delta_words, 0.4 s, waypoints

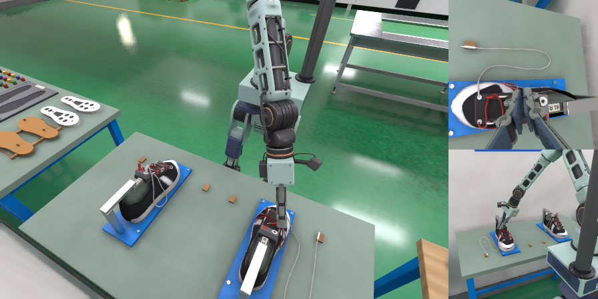R 163 547 287, 12 88 -47, -21 -44 -87, 4. Base. Camera 698, 1 71 71, 100 -2 0

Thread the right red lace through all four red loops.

R left 10 down 6 cw 2 tipright 1 close 4
